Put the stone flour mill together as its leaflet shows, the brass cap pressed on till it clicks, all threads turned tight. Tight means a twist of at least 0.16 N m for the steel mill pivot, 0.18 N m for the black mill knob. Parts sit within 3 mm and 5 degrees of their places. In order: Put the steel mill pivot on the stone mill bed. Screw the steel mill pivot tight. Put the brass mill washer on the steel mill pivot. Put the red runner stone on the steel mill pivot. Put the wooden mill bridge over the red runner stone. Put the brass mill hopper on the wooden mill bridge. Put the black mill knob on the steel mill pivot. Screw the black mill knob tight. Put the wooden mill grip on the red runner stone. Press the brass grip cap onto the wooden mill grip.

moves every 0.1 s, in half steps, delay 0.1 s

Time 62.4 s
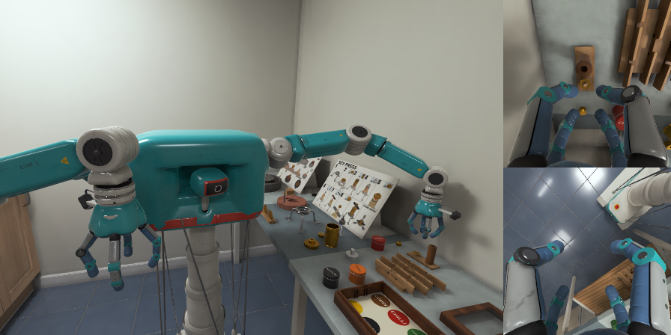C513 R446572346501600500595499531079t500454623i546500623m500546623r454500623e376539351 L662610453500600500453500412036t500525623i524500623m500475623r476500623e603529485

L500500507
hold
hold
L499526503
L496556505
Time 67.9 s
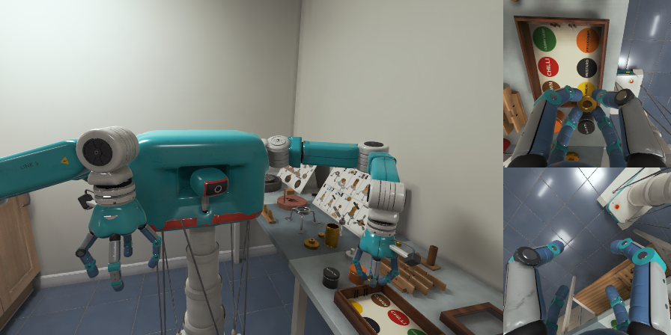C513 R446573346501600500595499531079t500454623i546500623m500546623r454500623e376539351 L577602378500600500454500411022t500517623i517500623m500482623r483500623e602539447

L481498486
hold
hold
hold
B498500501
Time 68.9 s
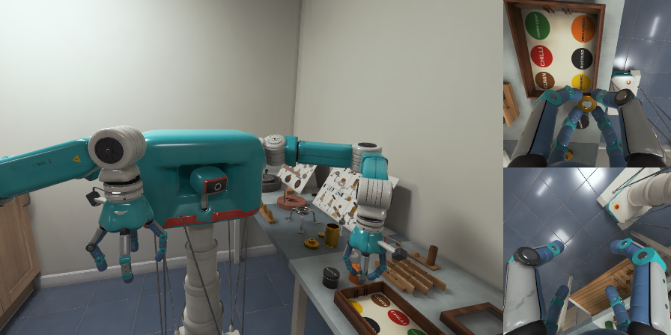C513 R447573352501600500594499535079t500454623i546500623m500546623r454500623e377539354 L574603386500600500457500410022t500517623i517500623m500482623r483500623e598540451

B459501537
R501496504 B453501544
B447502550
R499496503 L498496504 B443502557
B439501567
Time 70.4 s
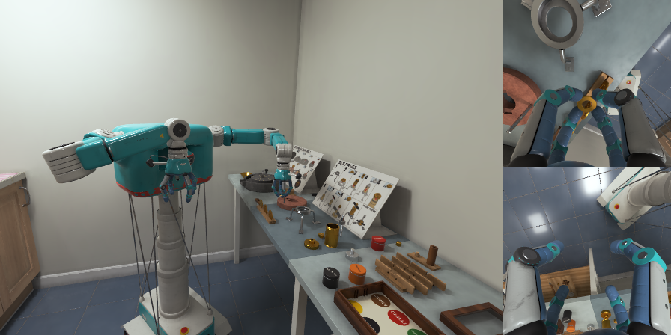C513 R444572441501600500565499576079t500454623i546500623m500546623r454500623e381539408 L538602533501600500506500400022t500517623i517500623m500482623r483500623e530540598

B442504576
B446504574
B451504570
B456505565
L501498497 B462506561
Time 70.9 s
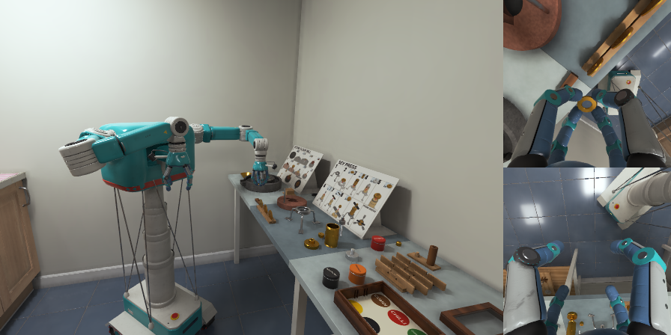C513 R435572467501600500552499585079t500454623i546500623m500546623r454500623e379539424 L513602573501600500522500402022t500517623i517500623m500482623r483500623e493540637

B468506555
B475507549
R499500498 B482507543
B490508536
R502498499 L502500499 B497509526
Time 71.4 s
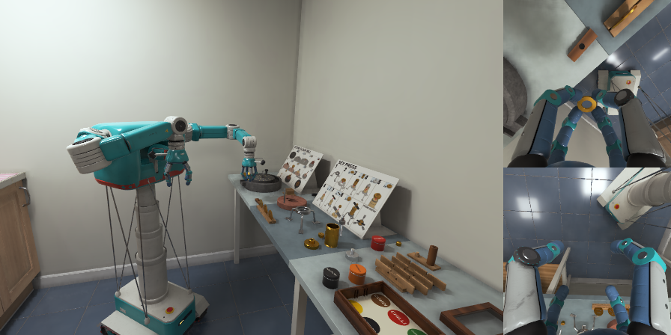C513 R432572479501600500544499590079t500454623i546500623m500546623r454500623e379539432 L499602592501600500531500405022t500517623i517500623m500482623r483500623e471540656

B503510521
B510511521
B516511522
R500498500 B522512521
L501498497 B528513527
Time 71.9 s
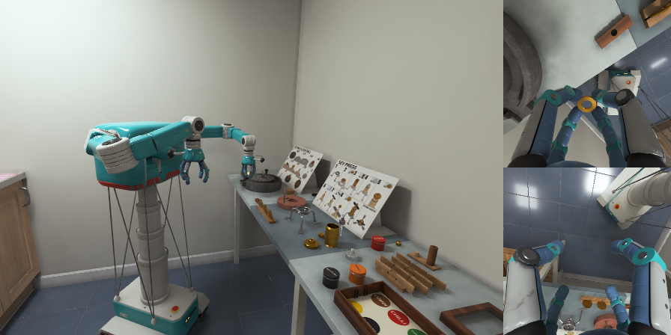C513 R448572487501600501531499595079t500454623i546500623m500546623r454500623e400539433 L499602608501600500544500410022t500517623i517500623m500482623r483500623e462540667

B532514536
B536516544
R501498502 L499498503 B540517549
B542519553
R501498502 B544521558
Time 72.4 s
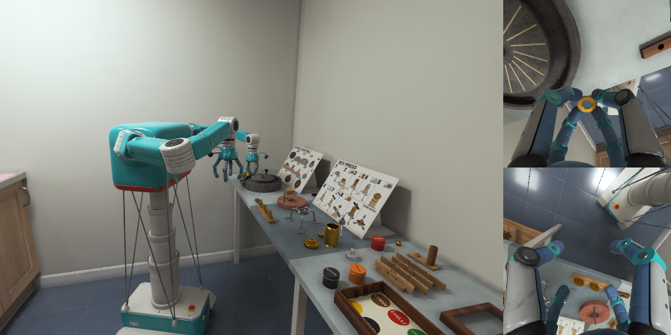C513 R482572501500600501509499600079t500454623i546500623m500546623r454500623e445539437 L505602631501600500563500423022t500517623i517500623m500482623r483500623e455540679

L499498503 B545523558
B545525556
B543528555
R498498501 B541530552
B538532546
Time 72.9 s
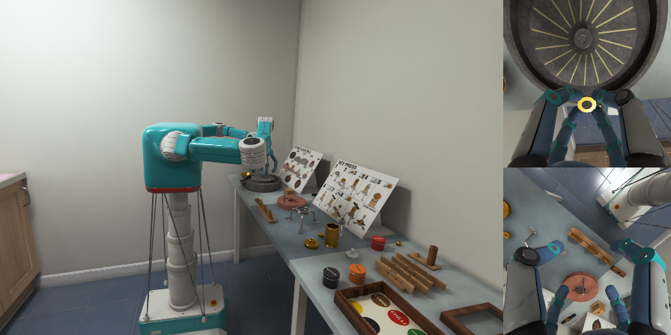C513 R521572530500600501479499598079t500454623i546500623m500546623r454500623e503539459 L505602661500600500583500444022t500517623i517500623m500482623r483500623e443540693

B534534539
B529535531
B525537522
B520539514
L499496498 B514540504
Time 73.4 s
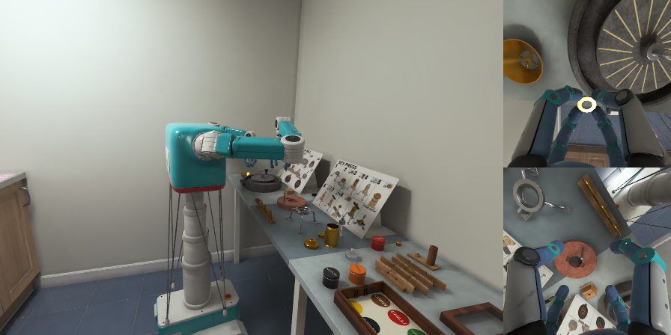C513 R542573557500600501460499592079t500454623i546500623m500546623r454500623e542539485 L500603681500600500593500462022t500517623i517500623m500482623r483500623e432540700

R495496496 B509541493
hold
L498496497
hold
hold
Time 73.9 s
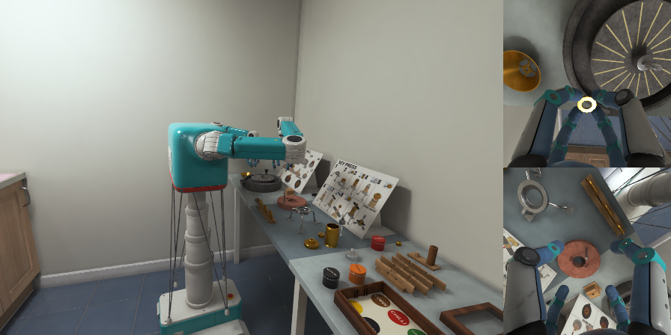C513 R544573554500600501463499593079t500454623i546500623m500546623r454500623e543539484 L505602679500600501592500460022t500517623i517500623m500482623r483500623e437540701

hold
hold
hold
hold
hold
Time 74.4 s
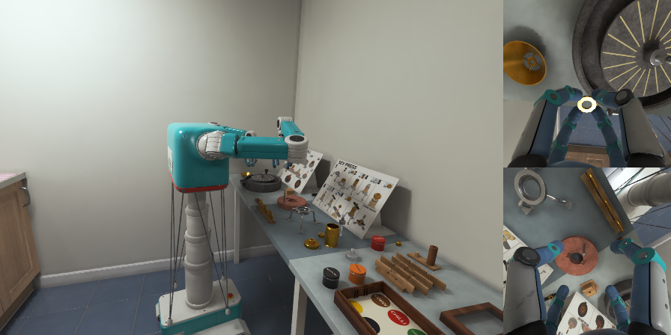C513 R544572558500600501459499591079t500454623i546500623m500546623r454500623e546539488 L501602682500600501593500463022t500517623i517500623m500482623r483500623e432540701

hold
L511482485 B500500500
L527470469
L544476455
R503498493500502500500 L577494432500502500500
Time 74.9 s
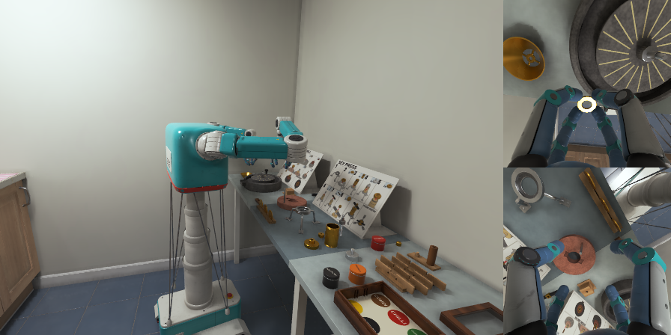C513 R542572559500600501458499591079t500454623i546500623m500546623r454500623e546540489 L502599678501600501593499464022t500517623i517500623m500482623r483500623e432539700

R507502493 L585506427
L564508434
R489494502 L535510456
R496496505 L522514475
R503498505500498500500 L512510489500498500500
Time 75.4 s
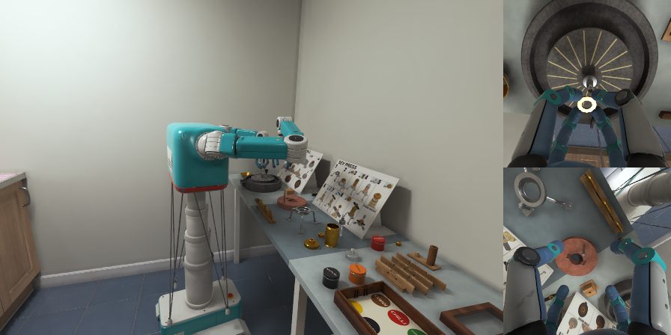C513 R543572557500600501460499592079t500454623i546500623m500546623r454500623e546539487 L522601662500600501593500462022t500517623i517500623m500482623r483500623e455543690

R501498502
hold
hold
hold
hold
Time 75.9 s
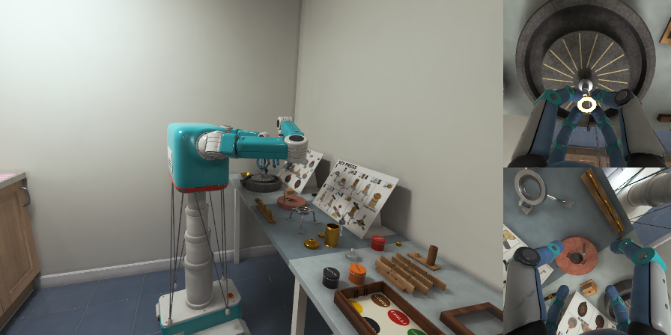C513 R544572558500600501459499591079t500454623i546500623m500546623r454500623e546539487 L523603662500600501593500463022t500517623i517500623m500482623r483500623e457544689

L498498501
L497498502
hold
hold
L499498498
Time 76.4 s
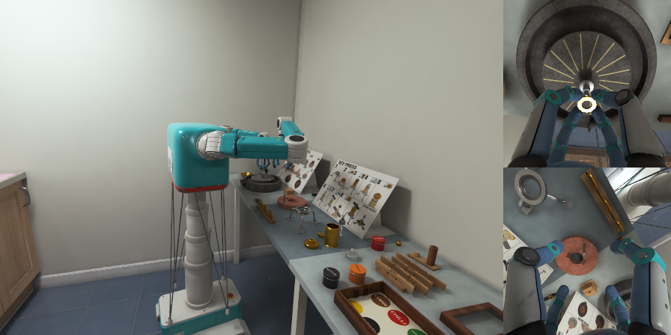C513 R544573558500600501459499591079t500454623i546500623m500546623r454500623e546539487 L523603662500600501593500463022t500517623i517500623m500482623r483500623e457544690

hold
L500506500
L501518502
L502526503
L501524502
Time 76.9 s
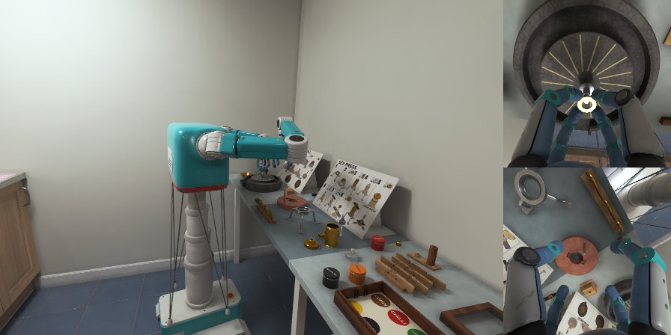C513 R544572558500600501459499591079t500454623i546500623m500546623r454500623e546539487 L524606662500600501593500463022t500517623i517500623m500482623r483500623e457546689

L500514500
L497506499
L496502498
L495502496
L496506498
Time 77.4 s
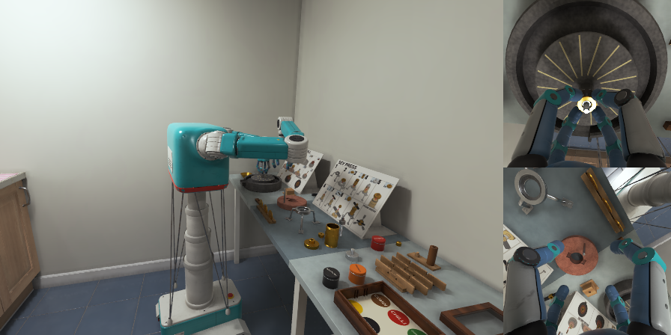C513 R544572558500600501459499591079t500454623i546500623m500546623r454500623e546539487 L524609662500600501593500463022t500517623i517500623m500482623r483500623e457548689

L497510499
L497514499m500502499
L500514500i498500500m500502500
L500510500
hold
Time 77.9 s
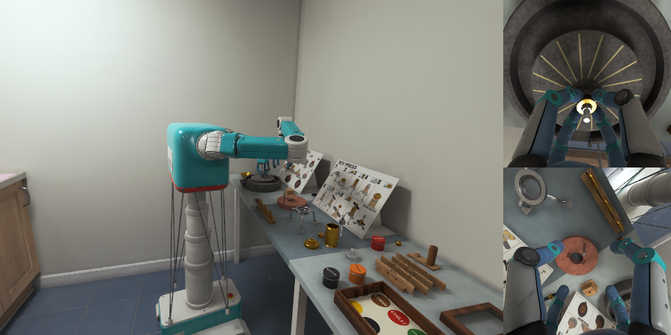C513 R544572558500600501459499591079t500454623i546500623m500546623r454500623e546539487 L524613662500600501593500463020t500517623i515500622m500484623r484500623e457550689

hold
hold
Li501500500m500500499
L499502498500502500500t500503500i504500501m500496500r497500500
Lt500507500i508500501m500493500r493500500
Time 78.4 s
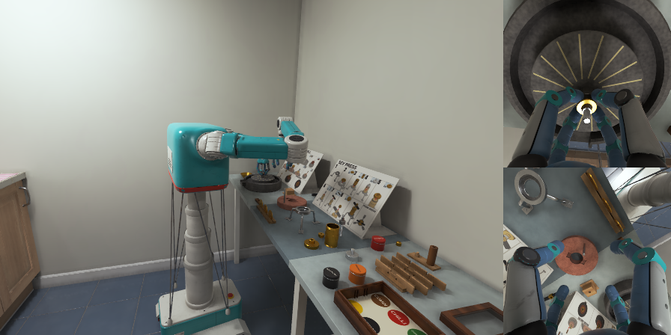C513 R544572557500600501459499591079t500454623i546500623m500546623r454500623e546539487 L524613663500600501593500463020t500517623i515500622m500484622r484500623e457550689

Lt500507500i509500501m500492501r492500500
Li507500500r493500500
L496492498r496500500
L496478498
L499460498
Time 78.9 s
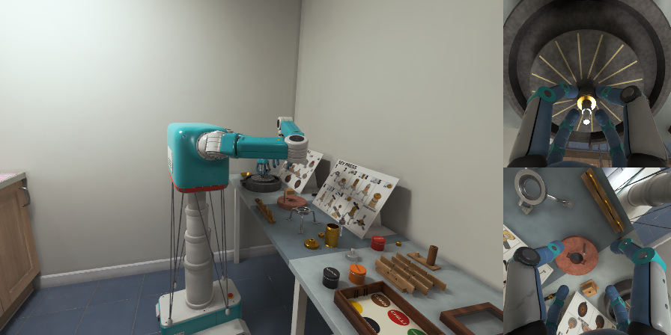C513 R544572558500600501459499591079t500454623i546500623m500546623r454500623e546539487 L523613662500600501593500462035t500524623i525500623m500476623r475500623e457550689

L500448500
L498446501
L497456499
L499468498
L499482498
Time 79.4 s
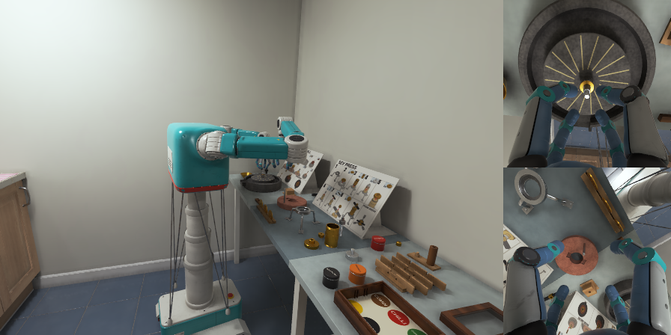C513 R544572558500600501459499591079t500454623i546500623m500546623r454500623e546539487 L524601662501600501593500462035t500524623i525500623m500476623r475500623e457544689

hold
hold
hold
R504512499505526504500e498490482 L502488482493520497500t500509500i508500500m500491500r492500500
R510530500510552508500e495494472 L506480459487538492500t500517500i517500500m500483500r483500500
